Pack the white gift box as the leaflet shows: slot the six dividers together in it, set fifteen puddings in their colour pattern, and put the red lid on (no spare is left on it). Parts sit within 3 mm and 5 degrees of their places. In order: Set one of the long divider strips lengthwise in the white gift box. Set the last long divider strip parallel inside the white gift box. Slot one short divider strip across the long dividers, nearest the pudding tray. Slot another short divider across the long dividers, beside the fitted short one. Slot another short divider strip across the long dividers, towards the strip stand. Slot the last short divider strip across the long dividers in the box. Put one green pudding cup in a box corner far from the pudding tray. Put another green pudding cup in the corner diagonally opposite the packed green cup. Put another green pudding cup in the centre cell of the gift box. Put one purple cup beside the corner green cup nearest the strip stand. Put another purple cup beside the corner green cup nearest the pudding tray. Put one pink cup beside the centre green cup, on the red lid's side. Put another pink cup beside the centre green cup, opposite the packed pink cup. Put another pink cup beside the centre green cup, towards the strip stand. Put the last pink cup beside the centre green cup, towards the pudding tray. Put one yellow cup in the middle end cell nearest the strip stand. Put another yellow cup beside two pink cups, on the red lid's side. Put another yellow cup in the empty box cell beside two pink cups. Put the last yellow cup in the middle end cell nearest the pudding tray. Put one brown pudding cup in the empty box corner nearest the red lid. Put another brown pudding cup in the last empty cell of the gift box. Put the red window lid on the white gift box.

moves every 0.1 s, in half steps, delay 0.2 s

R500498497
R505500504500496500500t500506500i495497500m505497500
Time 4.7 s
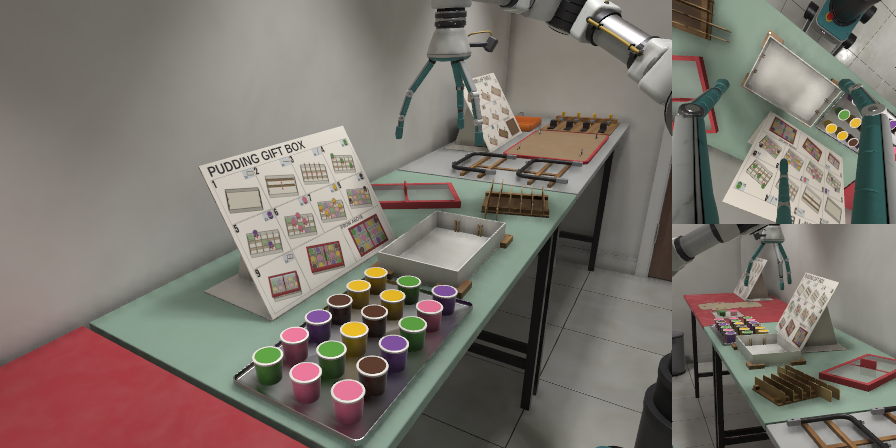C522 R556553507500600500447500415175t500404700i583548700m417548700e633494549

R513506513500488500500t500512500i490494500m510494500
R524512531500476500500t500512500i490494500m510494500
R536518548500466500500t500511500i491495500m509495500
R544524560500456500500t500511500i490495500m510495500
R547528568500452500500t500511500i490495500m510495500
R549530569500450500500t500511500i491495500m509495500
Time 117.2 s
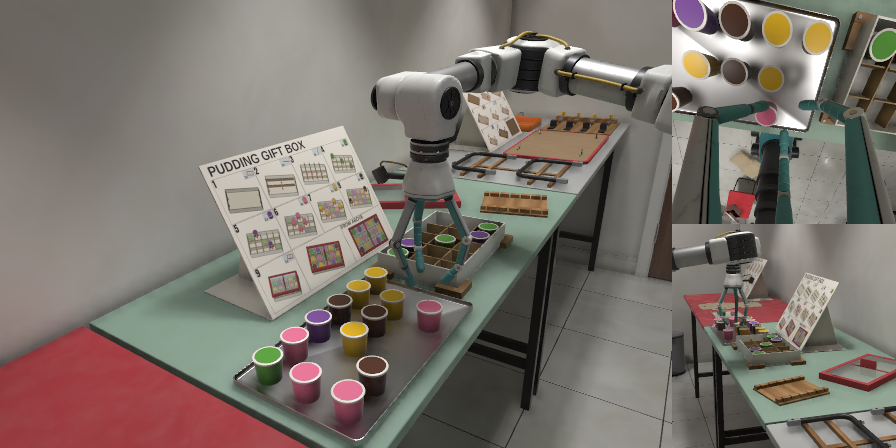C522 R535600435500600500582500558052t500468699i528516700m472516700e591519501

hold
R501504493
R501500496500498500500
hold
hold
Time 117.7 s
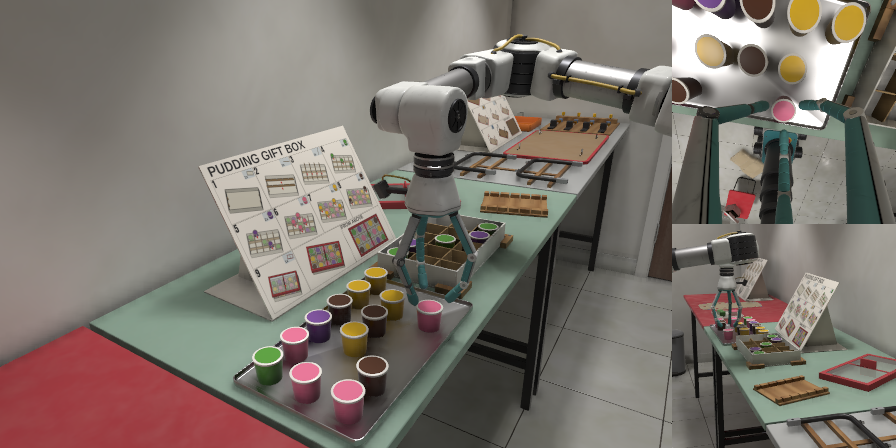C522 R535603429500600500581500559052t500468699i528516700m472516700e589521500

hold
R500510497
R500522497
R503532497
R503534497
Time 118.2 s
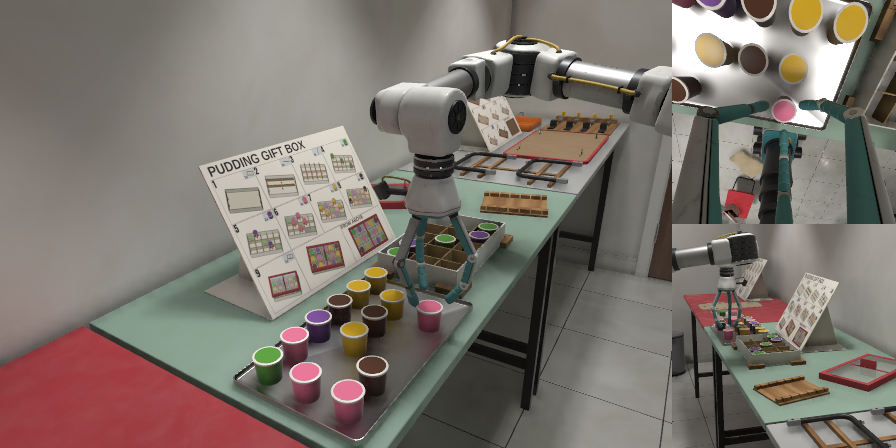C522 R535604429500600500581500559052t500468699i528516700m472516700e589522500

R503524497
hold
hold
Rt500502500i497498500m502498500
Rt500508500i495497500m504497500
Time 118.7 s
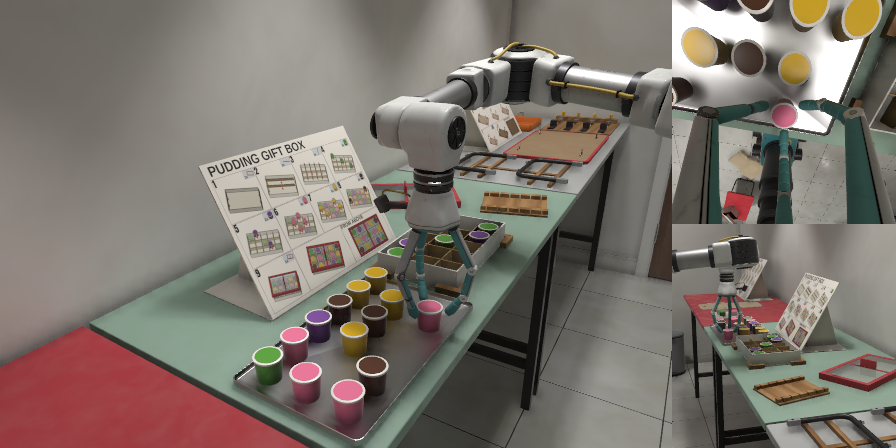C522 R535609429500600500581500559052t500468699i528516700m472516700e588524500

Rt500505500m504497500
Rt500504500i495497500m505498500
Rt500499500i499500500m505498500
Rt500504499i494497498m505498498
Rt500508498i489494496m509495497
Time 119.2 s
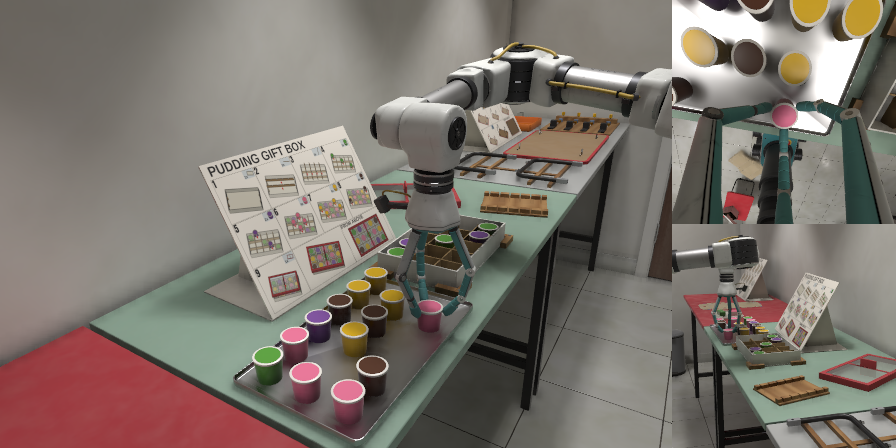C522 R535609429500600500581500559042t500473699i524514700m476514700e588524500

Rt500510498i488493496m509494497
R500494497
R500476497t500508498i490493497
R501450498
R502416507m510495497
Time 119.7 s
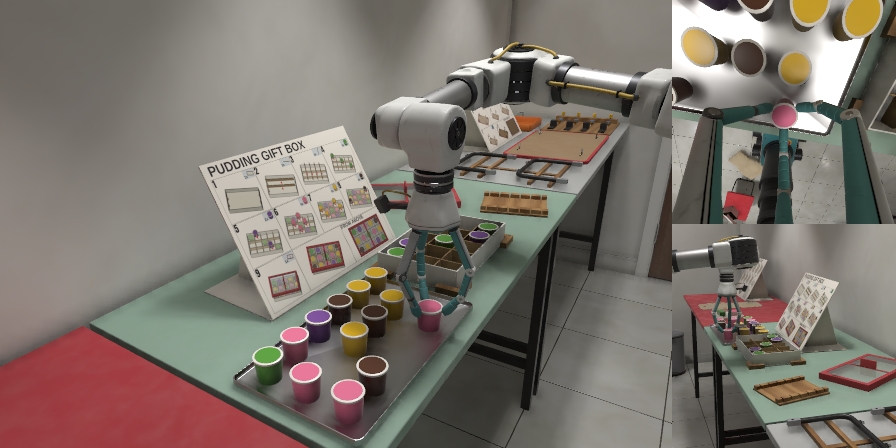C522 R535609429500600500581500559040t500474699i523514699m477513699e588524500

R505396525500502500500
R508412562498504499500
R513444603498508496500e578482550
R515476634498510496500
R518490649498512496500
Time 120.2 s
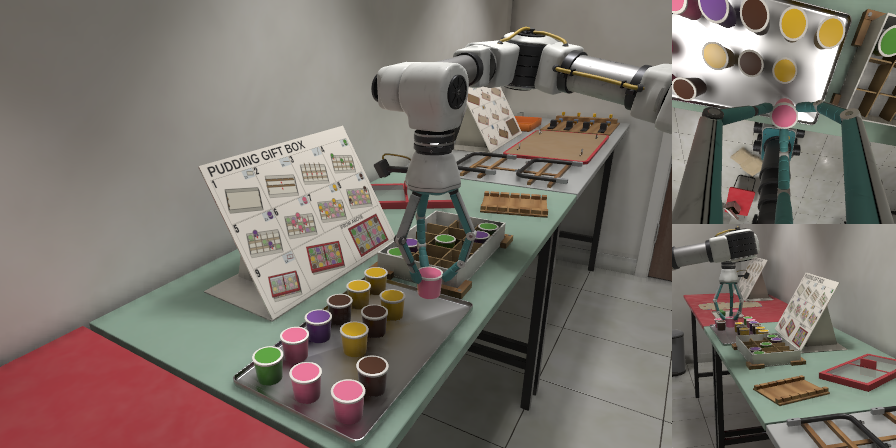C522 R536594435500600499581500558040t500474699i523513699m477513699e592518501

R518496652500512494500
R520498653500512494500
R518500652500510494500
R520500653498510496500i491492497m509494497
R520500653498512496500e572512527
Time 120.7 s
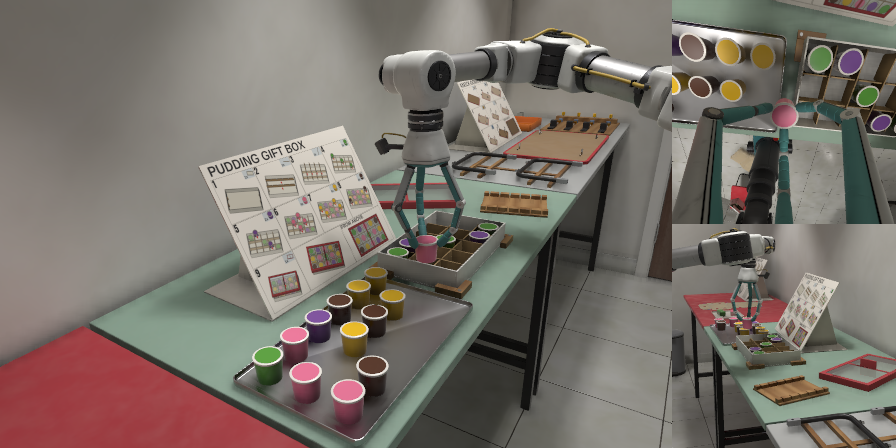C522 R540593466503600497586498551040t500474699i523513699m477513699e613520514

R520500653498512496500
R518498652500512494500
R516502645498510496500
R514520617500508497500
R511542583501506498500
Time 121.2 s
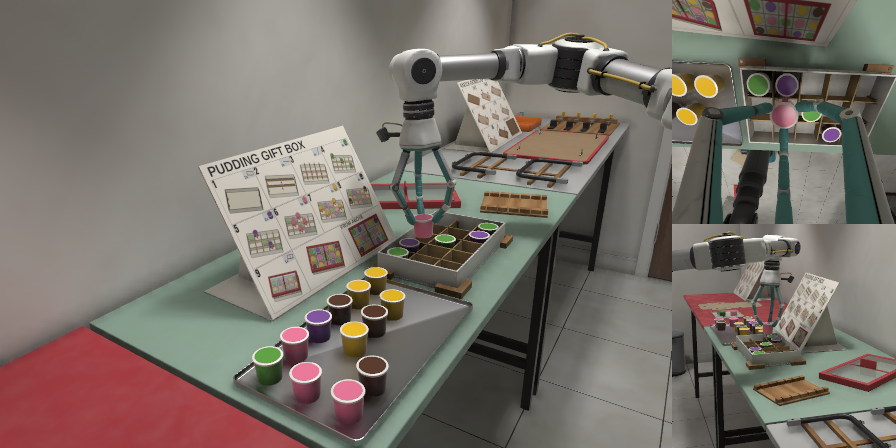C522 R543593496506600495589497545040t500474699i523513699m477513699e626522518

R508556546m508494498
R503560521
R500552506
R500544500
R500528497
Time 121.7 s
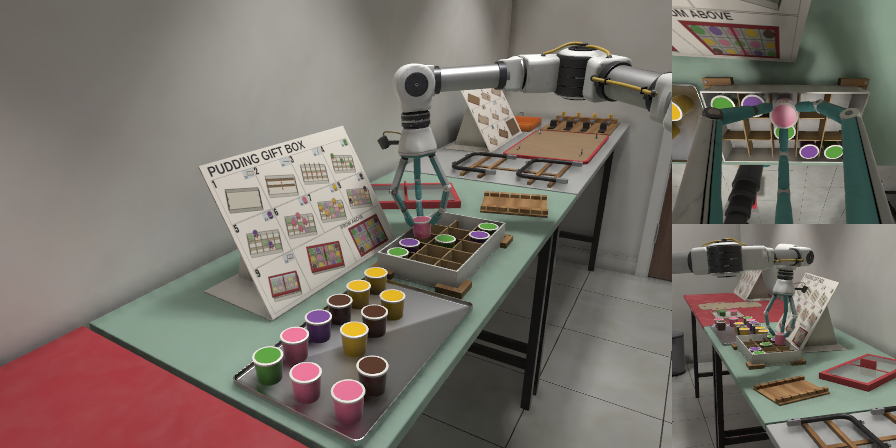C522 R545603507507600495590496542040t500474699i523513699m477513699e628527519

hold
hold
hold
hold
R503502497
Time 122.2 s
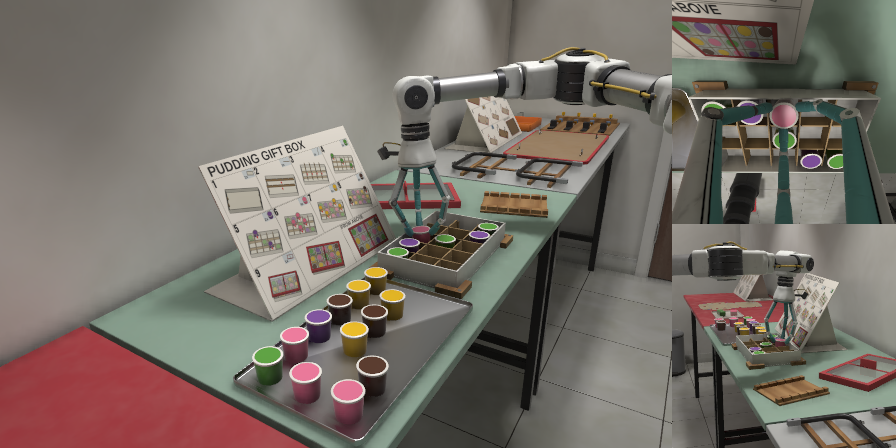C522 R544607507507600495590496542040t500474699i523513699m477513699e628529519

R504506495t500506498i493495498m506495498
R505506497t500502500i498498500m502498500
Rt500499500i501500500m500501500
Rt500499500i501501500m499501500
R500498497t500499500i501501500m498501500
Rt500499500
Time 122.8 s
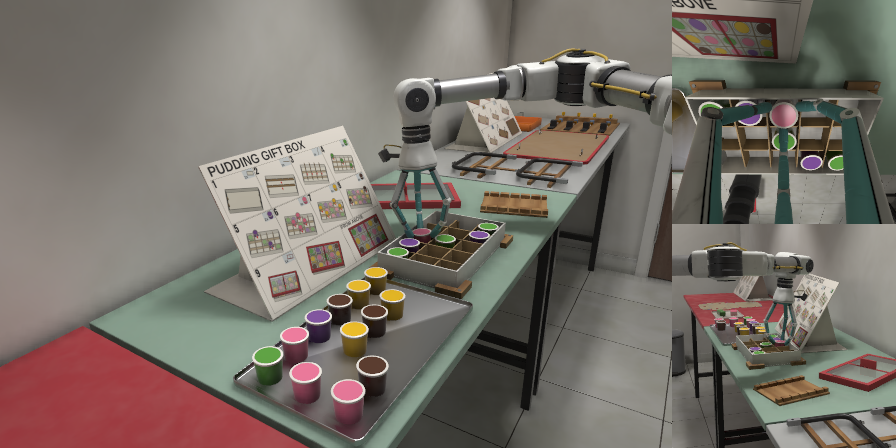C522 R545608507507600495590496542043t500472699i525513700m476513699e629529520

R500494497
R500476497e498488499
R496456492t500498500i502501500m498501500
R479446463500502500500i503502500m498502500
R459450431t500498500m498502500
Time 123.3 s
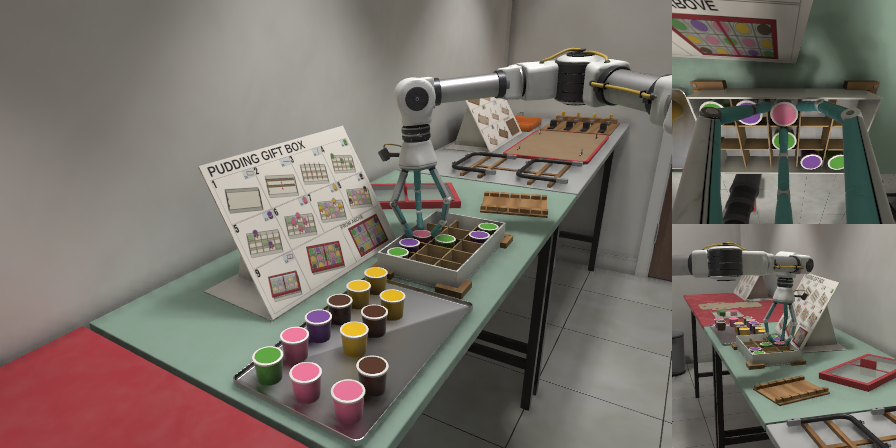C522 R545607507507600495590496542045t500471699i525514700m475514699e629529520

R437466402502502501500t500498500
R425480384
R420492375503502503500e406490465
R418496371e403494460
R417498369502502504500e397492452
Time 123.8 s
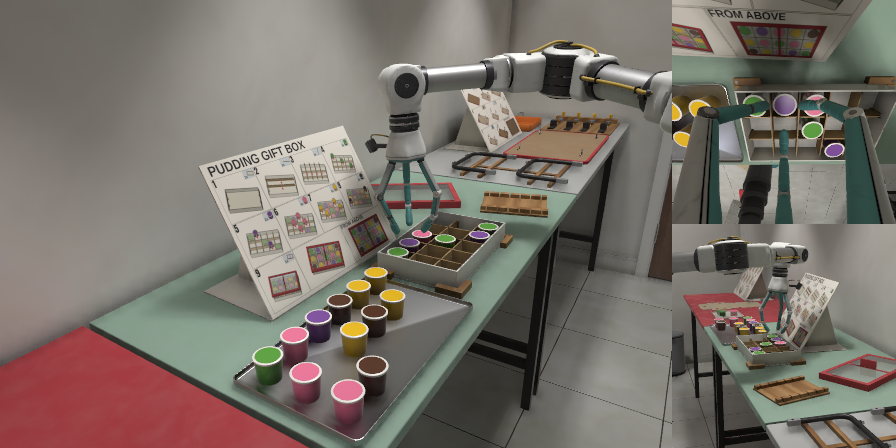C522 R535599493506600496591496541051t500468699i528516700m473516699e619525517

R417498369
R417498369502502504500
R418498368
R418498368502504504500
R418498368
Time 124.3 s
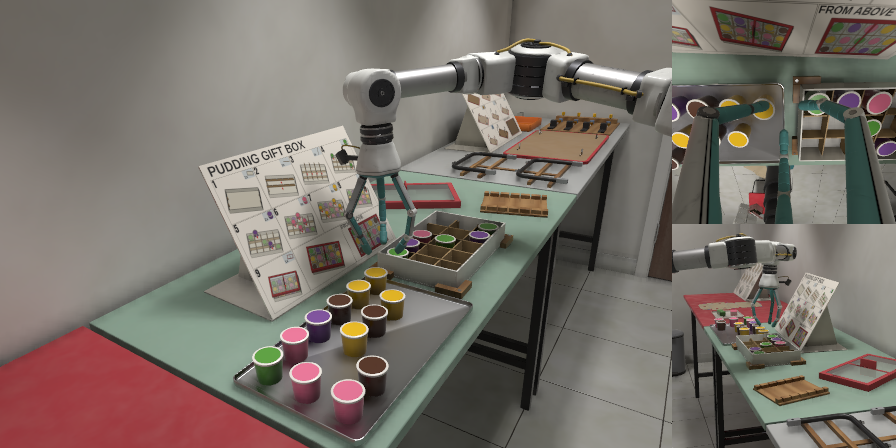C522 R517599466504600497592497540051t500468699i528516700m473516699e595523504

R415498368502504504500
R415498368502502504500
R417498369502502504500
R417498369502502504500
R418498371502502504500
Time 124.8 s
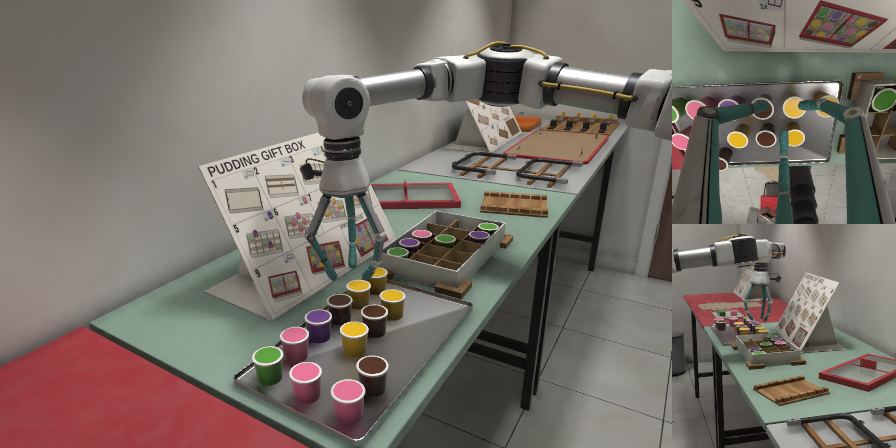C522 R500600441503600498592498538051t500468699i528516700m473516699e575524487

R418500371502502504500
R426500380502502504500
R434504395502502504500
R454512424
R470522451
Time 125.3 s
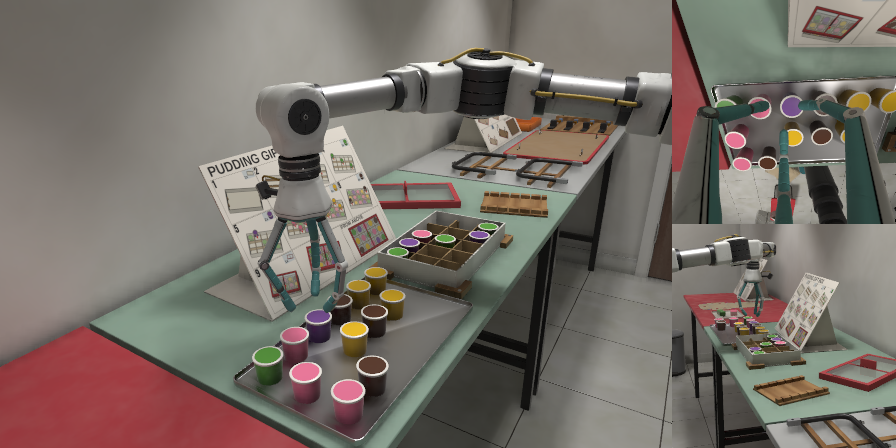C522 R485600418502600499593499537051t500468699i528516700m473516699e561525463

R487520476
R496512489500500503500
hold
hold
hold
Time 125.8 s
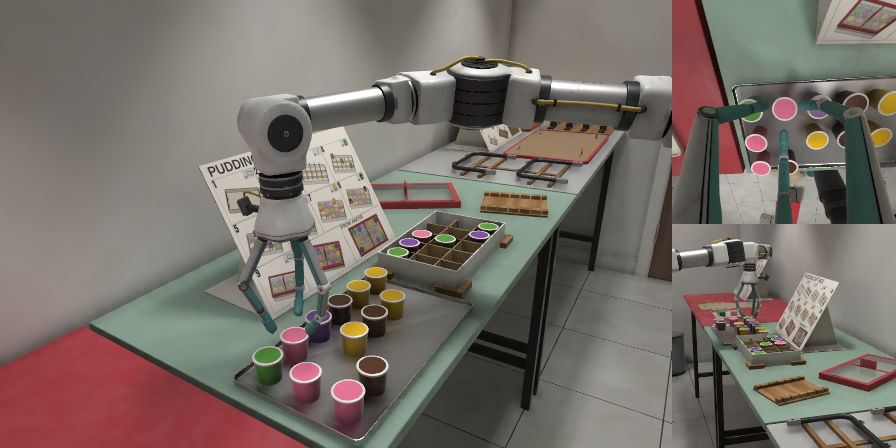C522 R481603412500600499593500537051t500468699i528516700m473516699e558527457

R502512501
R502524504502502501500
R503534505
R502534504
R503524500
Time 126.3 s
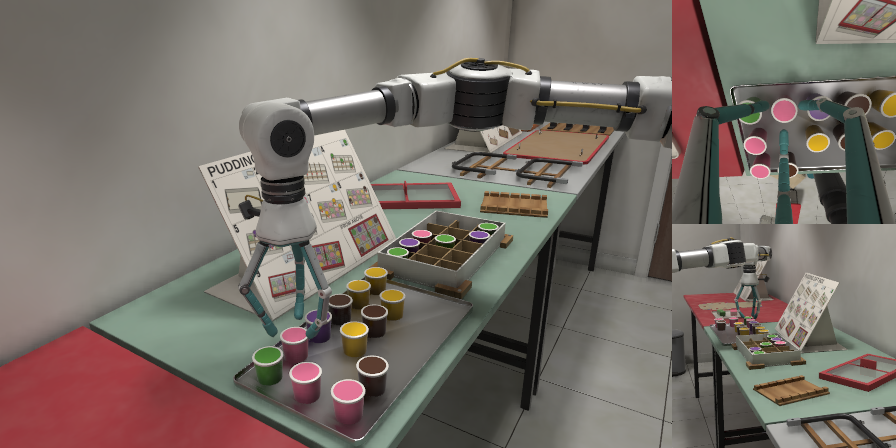C522 R481605412500600500593500536051t500468699i528516700m473516699e558528458

R501512498
hold
Rt500502500i497499500m502499500
Rt500508500i495497500m504498500
Rt500504500
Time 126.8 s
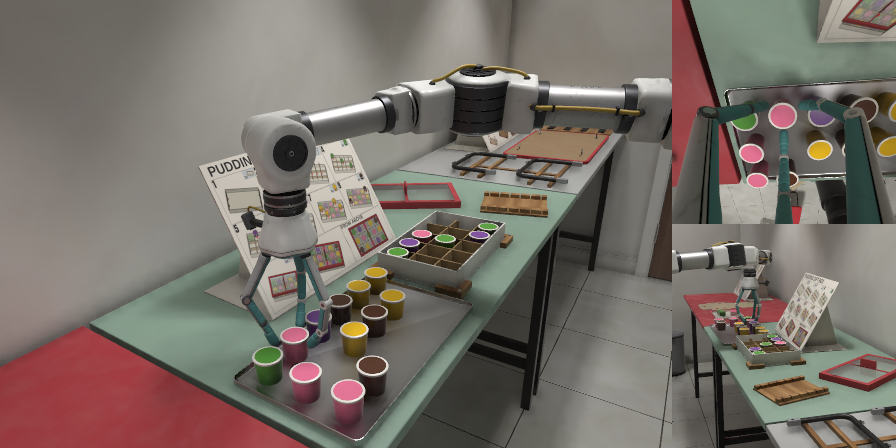C522 R481609413500600500593500536051t500468699i528516700m473516699e558530458

Rt500504500i495497500m504498500
Rt500501500i498499499m501499500
Rt500505499i493496498m506496499
Rt500509498i489494496m511494497
Rt500508498i489494497
R501494498
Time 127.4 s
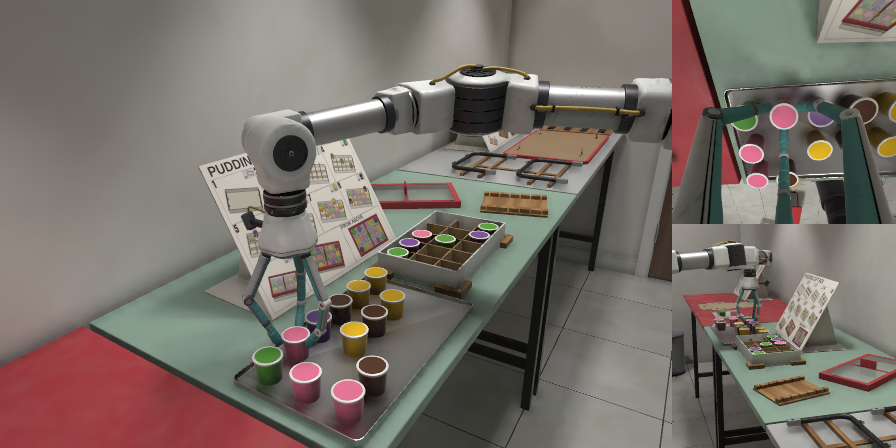C522 R481609413500600500593500536041t500474699i523513699m476514700e558530458

R501476498
R501452498
R504420501
R515398507500504500500e511440509
R541412532500512500500e528444550
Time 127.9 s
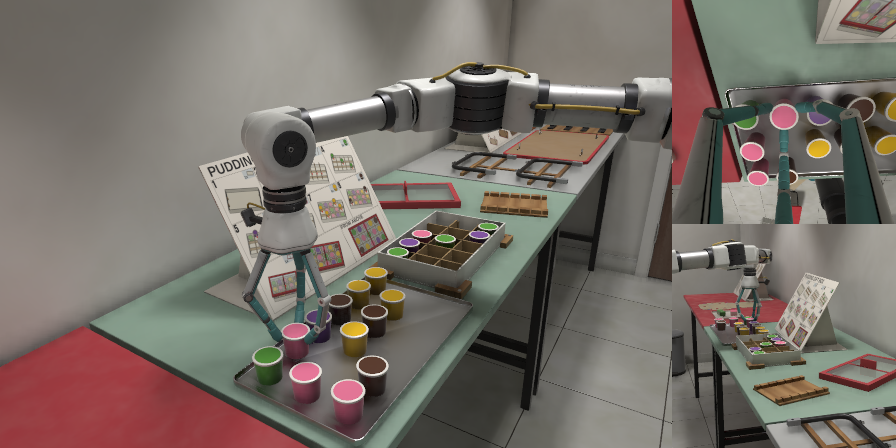C522 R481607413499600500593501536040t500475699i522513699m476514699e558529458

R572440561500522500500
R595470583499530502500
R606486595499534502500
R612492597499536502500
R613496596499536502500
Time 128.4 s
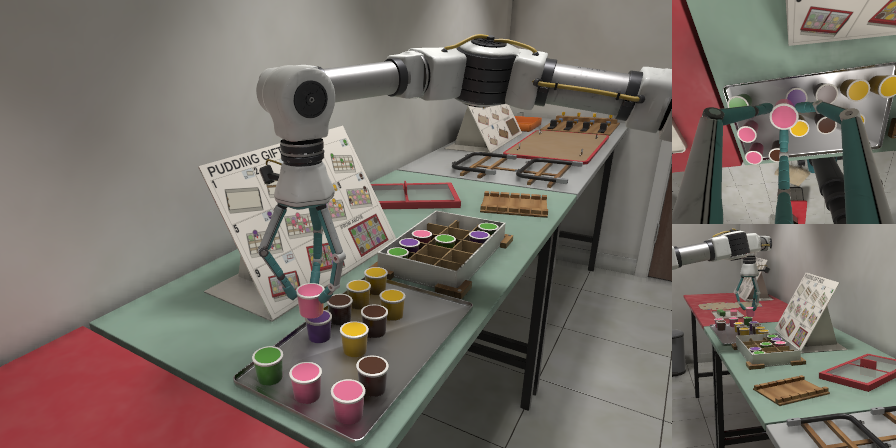C522 R489593420499600500596501527040t500475699i522513699m476514699e565519470

R613500596500536500500
R613500596500536500500
R611498594502534501500
R611498594502534501500e618492590
R611498594502536501500
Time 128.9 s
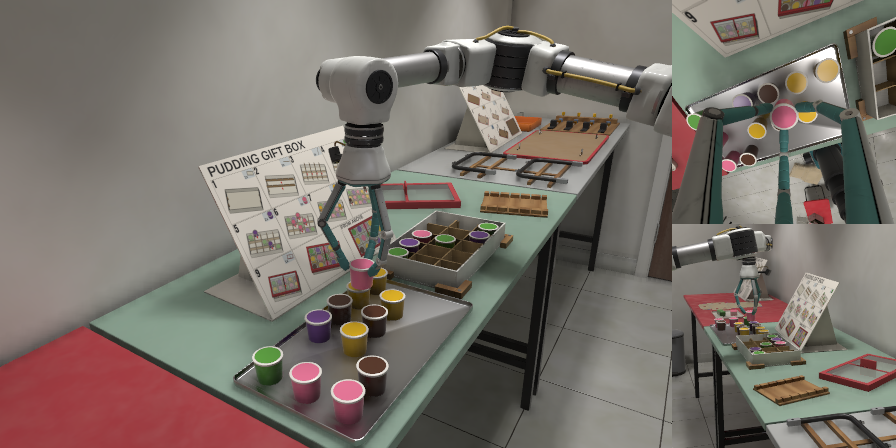C522 R512593441496600500600504501040t500475699i522513699m476514699e588517498

R611498594500536500500
R611500594500536500500
R613500596502536501500
R611500594502536501500i490495498m511495497
R611498594502536501500
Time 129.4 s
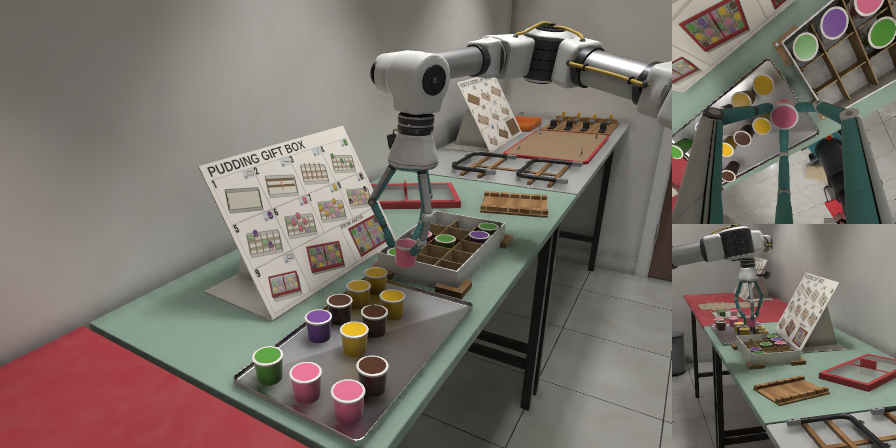C522 R534593461494600501597506477040t500475699i522513699m476514699e613516513

R611498594502536501500e646514538
R611498594502534501500
R608498592502534501500
R601504585502532501500
R578526566502526501500
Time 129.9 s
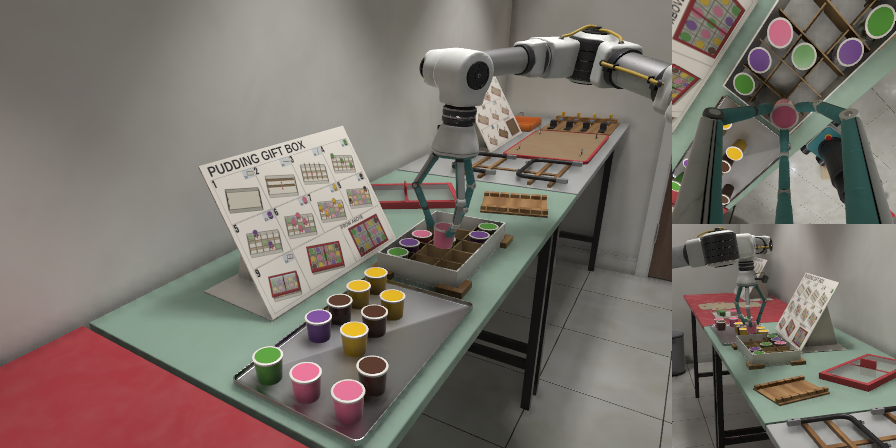C522 R555593480493600503589508455040t500475699i523513700m477514699e641520520

R552546541
R529558519501508498500
R512556505
R506550500
R503540497e504510501
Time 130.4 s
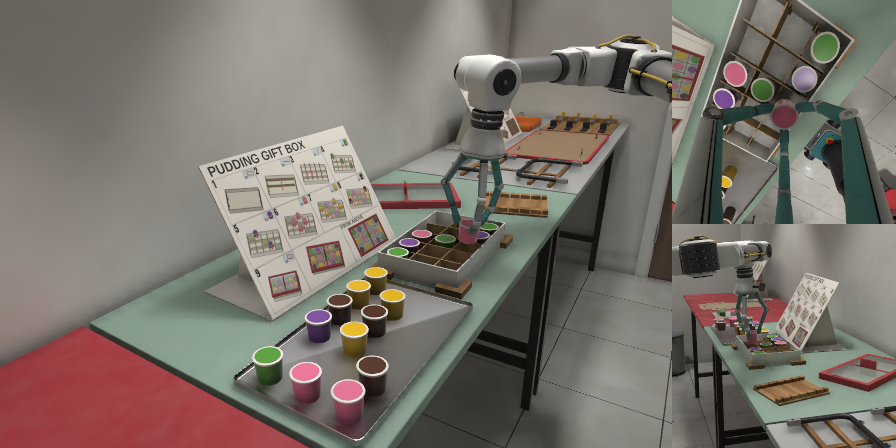C522 R567599491492600505582509443040t500475699i523513700m477514699e655524521

R501528498
hold
hold
hold
hold
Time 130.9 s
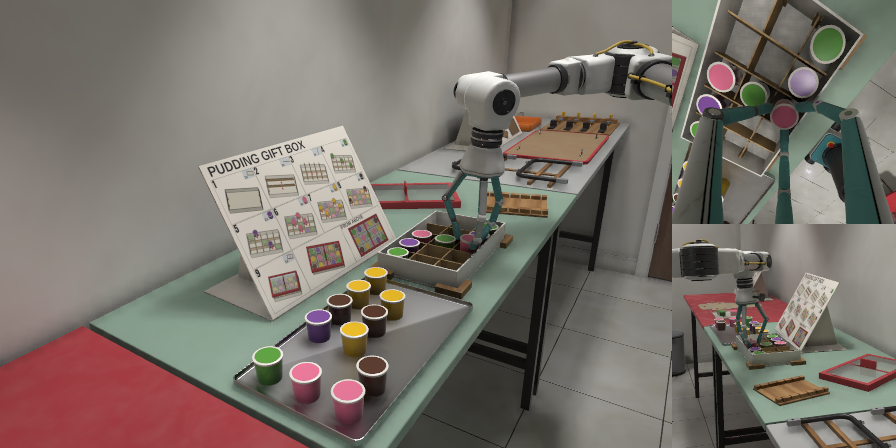C522 R568607491493600505582509443040t500475699i523513700m477514699e655526521

hold
R500500497i489496497
R500504497t500505499i492497498m508496498
Rt500502499i497499499m503499499
R500502497t500499500i501500500m499500500
R500500497t500498500i501500500m499501500
Rt500498500i502501500m499501500
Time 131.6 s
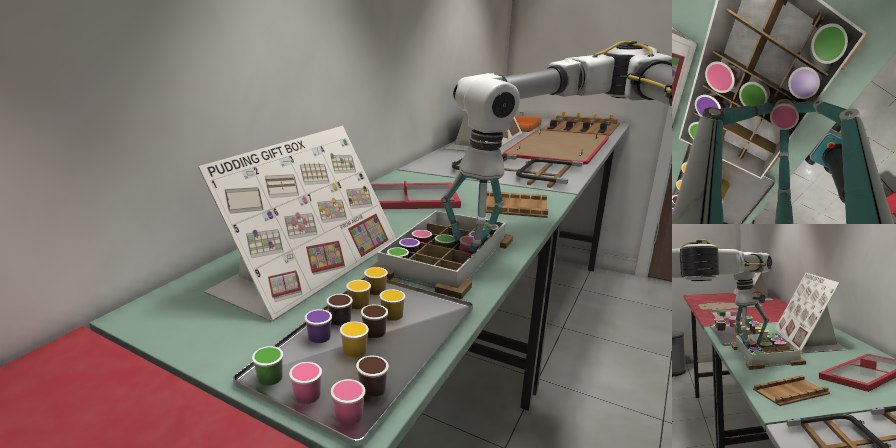C522 R568608491493600505582508443041t500475699i523514700m476515699e654527521

Rt500498500m499501500
R500494497i502501500
R500476497
R495456490t500497501i503502500m498501500
R474446465t500496501
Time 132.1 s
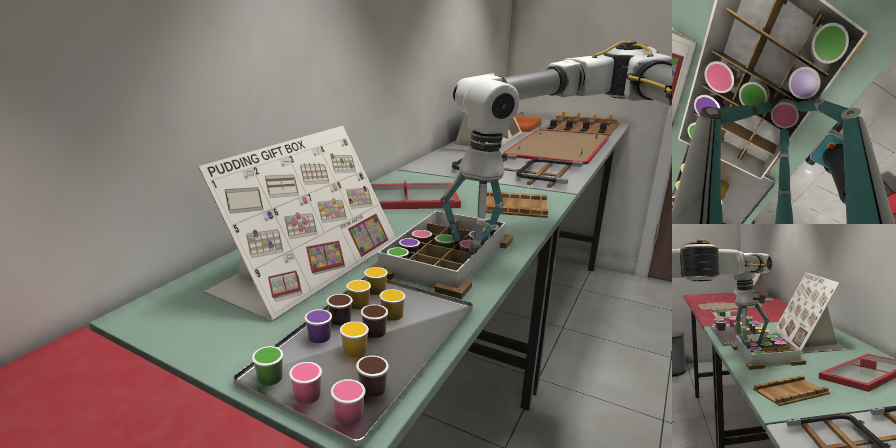C522 R568608491493600505582508443046t500472699i526515700m474516699e654527521

R451450435m498500500
R427466407498500499500e384470491
R413482389e364468484
R405492380498500499500
R403496376498500499500
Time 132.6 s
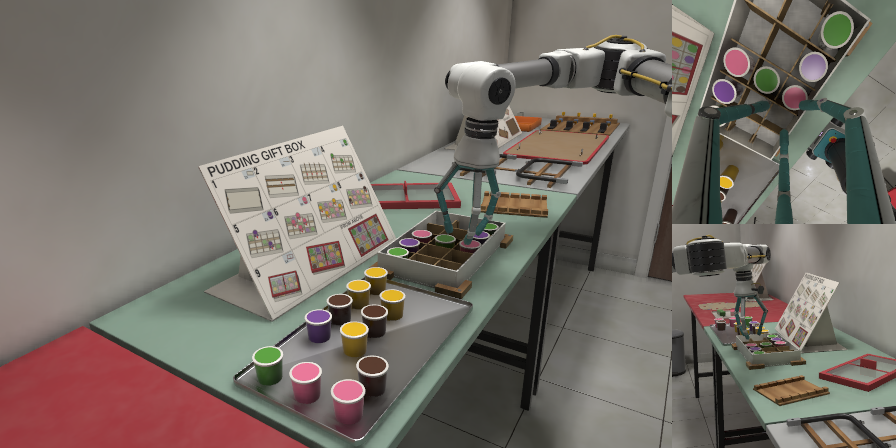C522 R560600482493600505582508443052t500468700i528516700m472516699e639521520

R403498376498500499500
R403498376497500497500
R404498375e357490437
R403498373
R403498373498500499500
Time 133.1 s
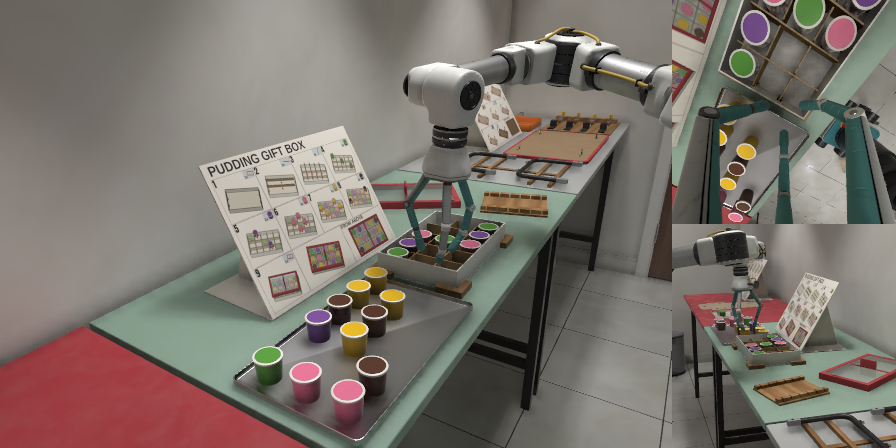C522 R541599459495600504582506443052t500468700i528516700m472516699e609518512

R403498373498500499500
R404498375
R403500376498500499500
R403498376
R403498376497500500500e403508389
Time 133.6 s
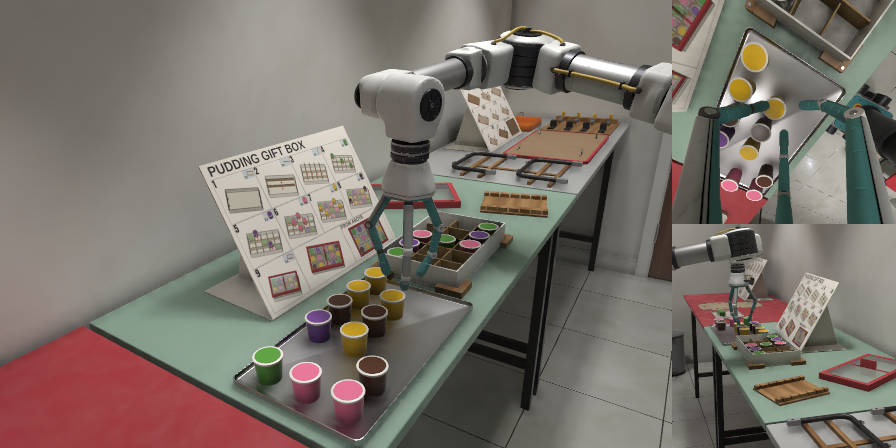C522 R522599435497600503582504443052t500468700i528516700m472516699e583517494

R403498376497500500500
R403500376497500500500
R404500375498500499500
R405500377498500499500
R413500387
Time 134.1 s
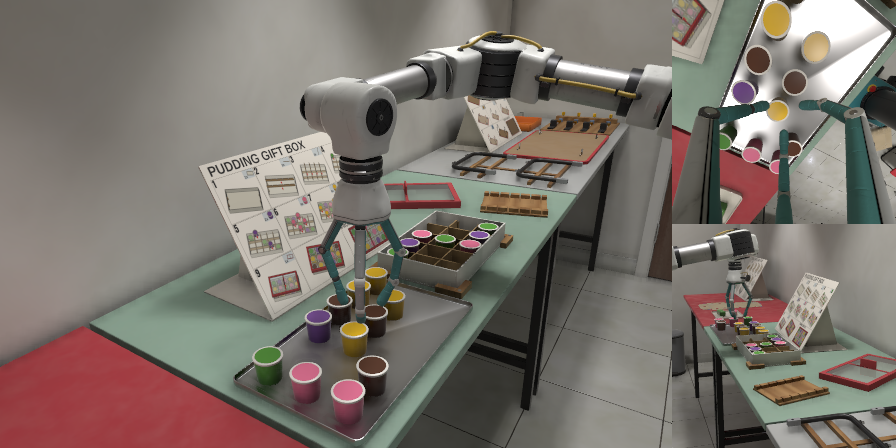C522 R503600411499600502582502443052t500468700i528516700m472516699e565519470

R425502400497500500500
R447512426
R466522453
R482520475
hold
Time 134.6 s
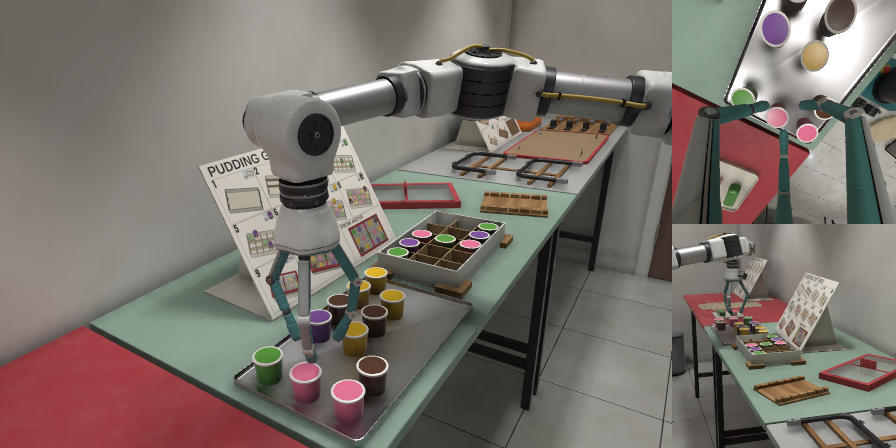C522 R489600393501600500582499442052t500468700i528516700m472516699e556523450

hold
R501500498
hold
hold
hold
hold
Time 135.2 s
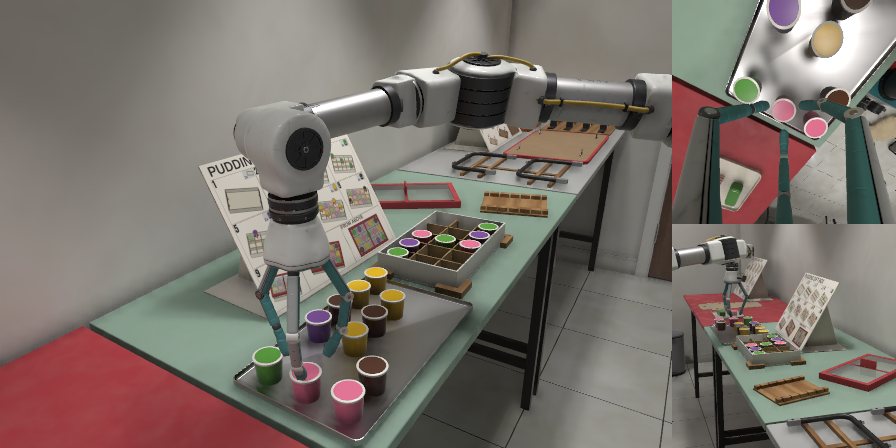C522 R486603390500600500582500443052t500468700i528516700m472516699e555525447

R502498501
hold
hold
R503498500
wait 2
R501510498
R500522497
R498532496
R498532496
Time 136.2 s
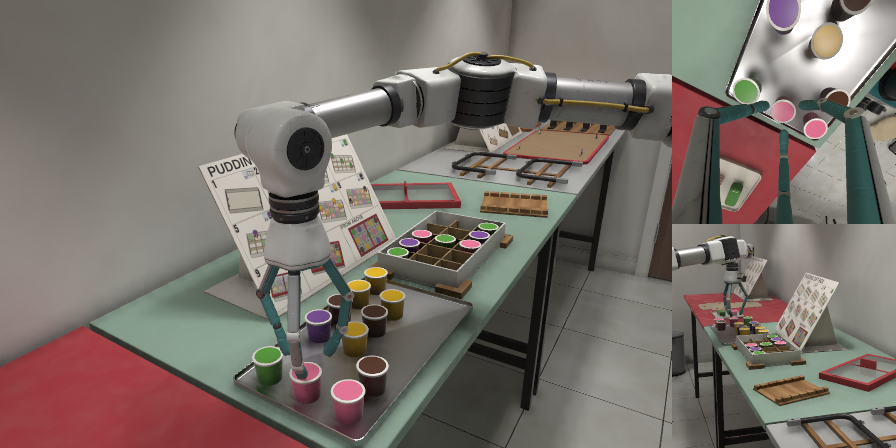C522 R486603390500600500582500442052t500468700i528516700m472516699e555525447

R500522497502498501500
hold
R503504497
R503500497500500500500t500503500i497498500m502499500
Rt500506500i495497500m504498500
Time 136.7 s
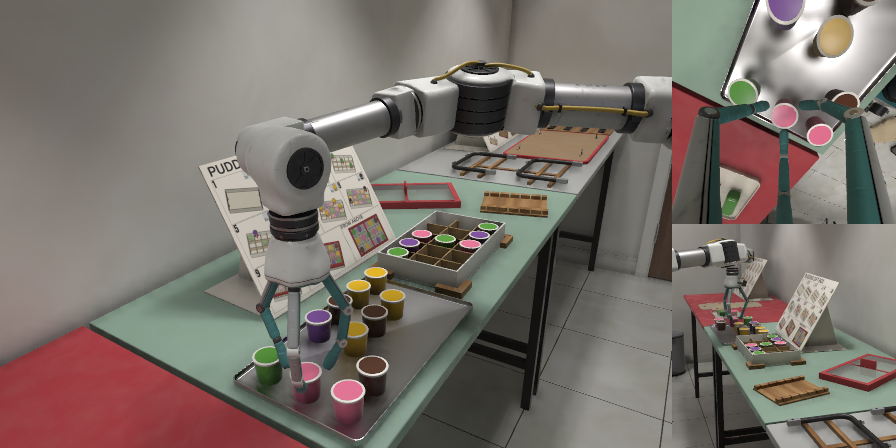C522 R486609390500600500582500443052t500468700i528516700m472516699e555528446

hold
Rt500506500i495497500m504498500
Rt500501500i496497500m504497500
Rt500503499i496498499m504497499
Rt500508498i491495497m509494497
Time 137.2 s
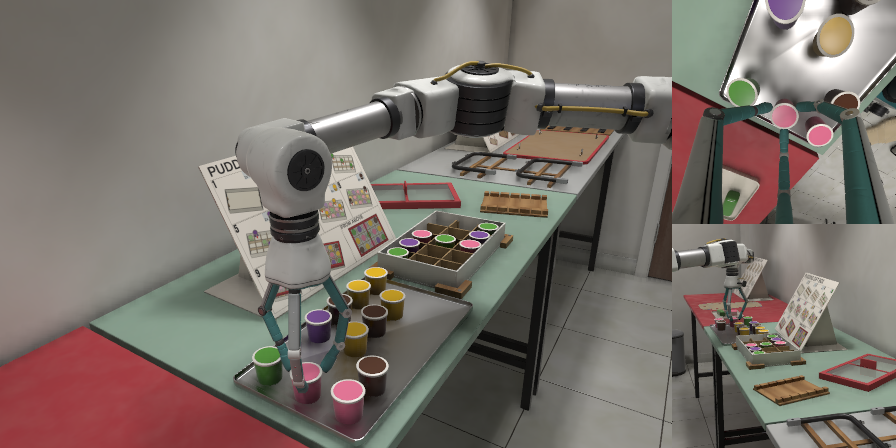C522 R486609390500600500582500443042t500473700i523513700m476514700e555528446

Rt500510497i489494496m511494496
R501496498
R501476498m510494497
R501452498t500508498
R505418504m510493497
R513398516
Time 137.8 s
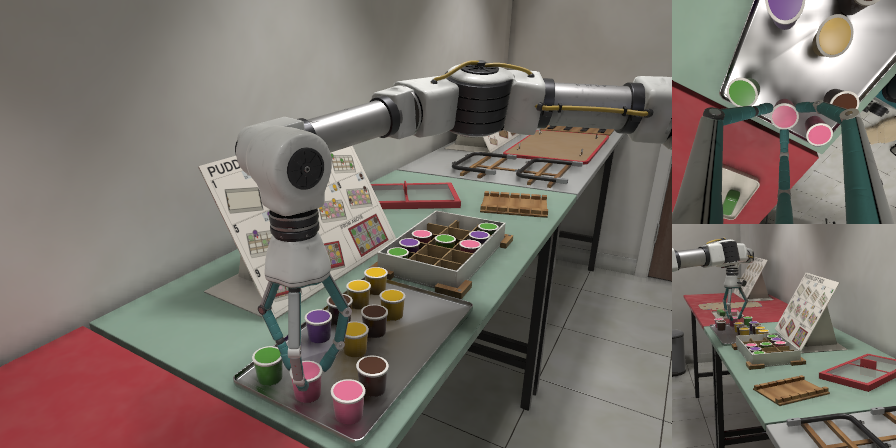C522 R486607390500600500582500443040t500475699i523513699m477514699e555527446

R532412548
R556440582
R573472609
R580488622
R583494625
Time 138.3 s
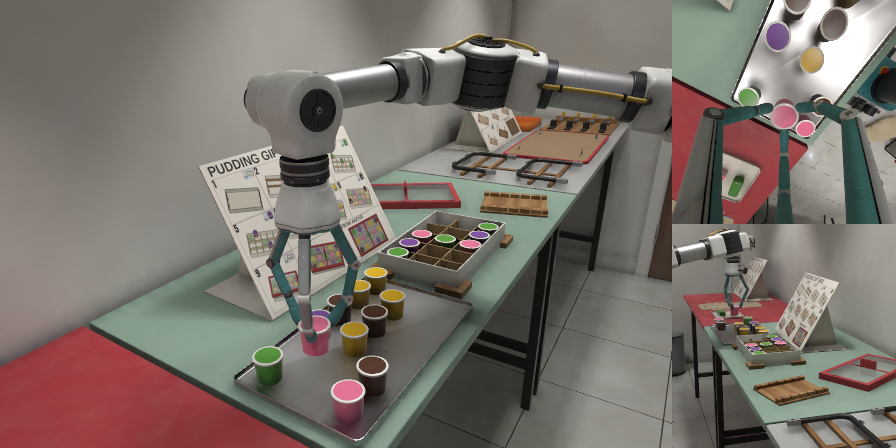C522 R492593400499600500582501443040t500475699i522513699m476514699e560518459

R586498625
R586498625
R586498625e587494613
R584498624
R584498624
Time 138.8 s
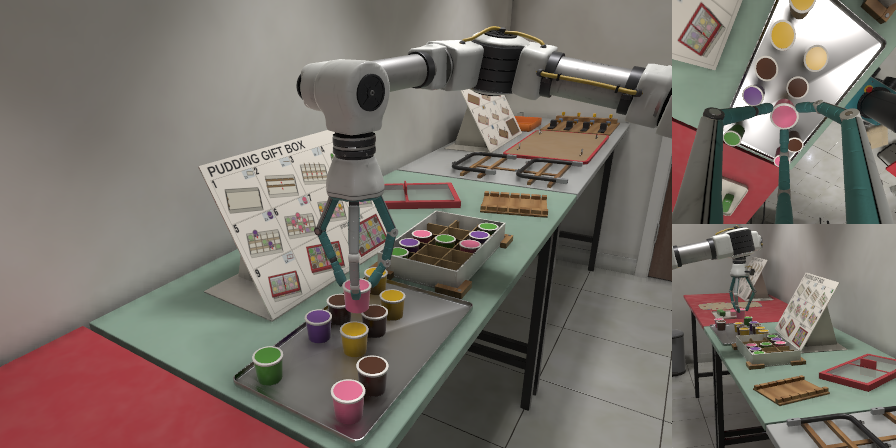C522 R508592425499600500582501443040t500475699i522513699m476514699e575517485

R584500624
R584500624
R584498624
R583498622
R583498622
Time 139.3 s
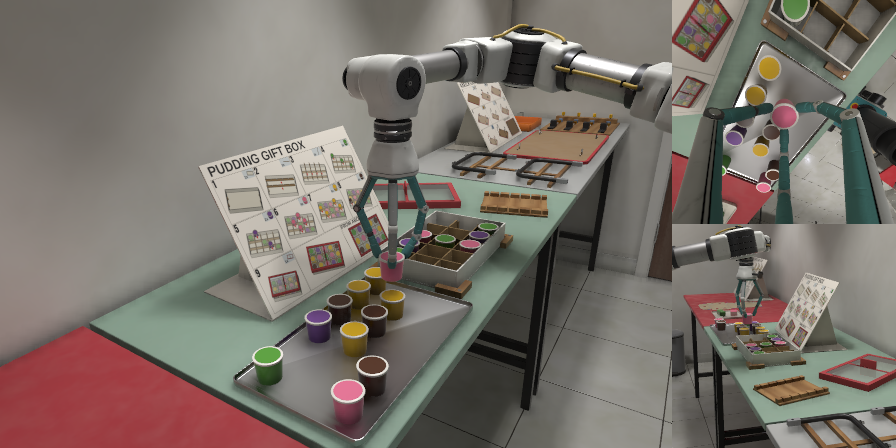C522 R525593449499600500582501443040t500475699i522513699m476514699e596517504

R584498624e621510561
R583498625e627510555
R583498625e626510546
R584498624
R584498624
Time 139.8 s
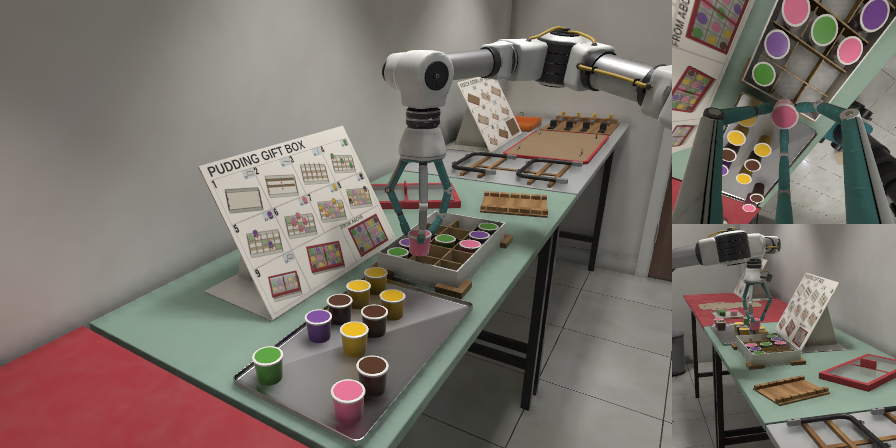C522 R539593472499600500582500443040t500475699i522513699m476514699e615519514

R583498622
R583498622
R581500621
R577506613
R560526587e576520504
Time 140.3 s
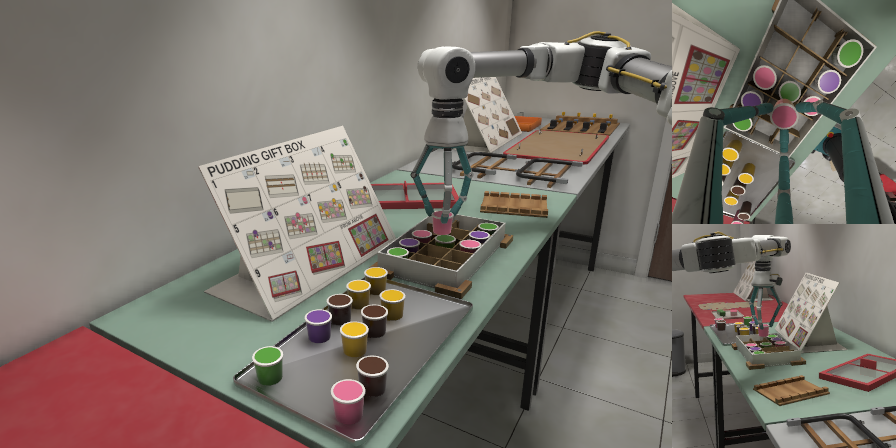C522 R556593499499600500582500443040t500475699i522513699m476514699e643523521

R539546556e548520502
R521558528e523518501
R509558511
R504550501
R501542498
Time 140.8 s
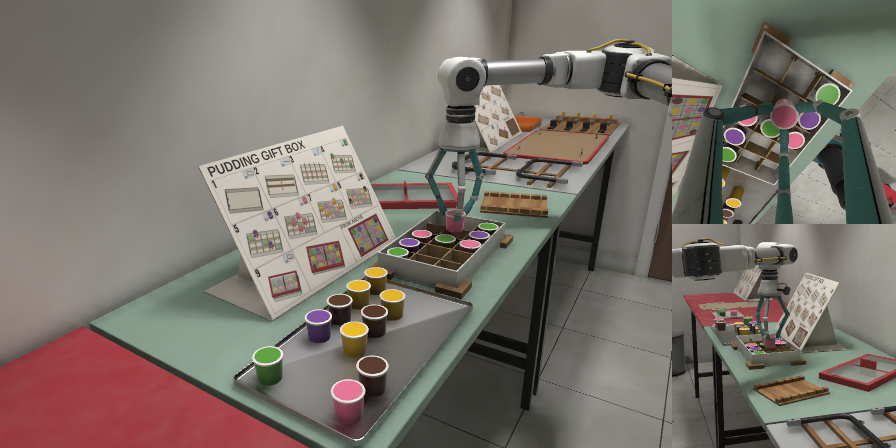C522 R564601511500600500582500443040t500475699i522513699m476514699e653527521

R500528497
hold
hold
hold
hold
